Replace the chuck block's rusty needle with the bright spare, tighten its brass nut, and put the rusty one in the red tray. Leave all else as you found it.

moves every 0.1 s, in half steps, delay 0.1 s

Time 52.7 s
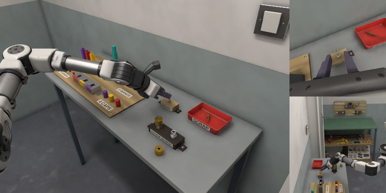C535 R516624429565565539552500414033e388575419

hold
hold
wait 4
R501498501
hold
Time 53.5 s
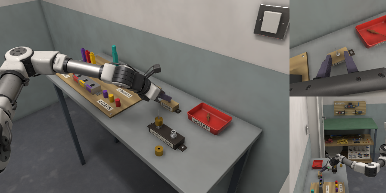C535 R517627429565565539552500414033e389577419

hold
hold
R503504503500500500488
R506508506
R513514510
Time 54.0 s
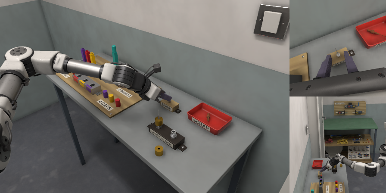C535 R517626429565565539552500414033e389577419

R519518512
R519518512
R514512508
R507506504
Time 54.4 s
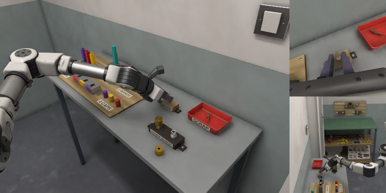C535 R520629431565565539552500414021e392579420

hold
hold
R500500500500500500478
hold
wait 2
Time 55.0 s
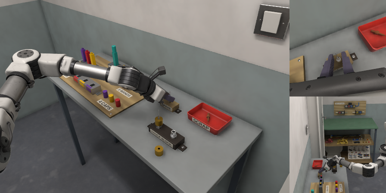C535 R521630432565565539552500414021e393580420

hold
hold
hold
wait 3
R500494500
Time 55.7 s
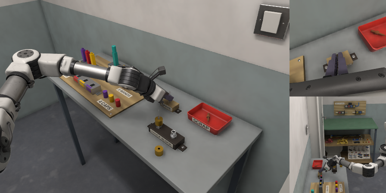C535 R521630432565565539552500414004e393580420

R500486500
R499470499
R500454494
R501428484
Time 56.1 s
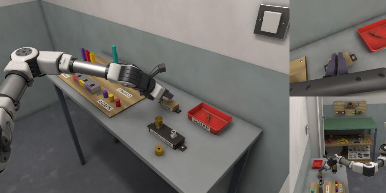C535 R521628432565565539552500414004e393578420

R499410472
R499408455500494500500
R499422438500488500500
R500452414501478501500e542460491
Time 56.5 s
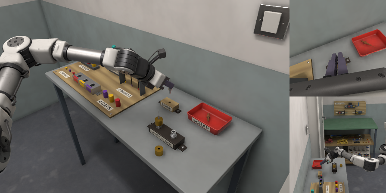C535 R521609425564565541554500416004e393567417

R499480397501470501500e571490498
R499496383500464500500e599494495
R499500380500462500500e616502492
R498502384501464501500e626506485
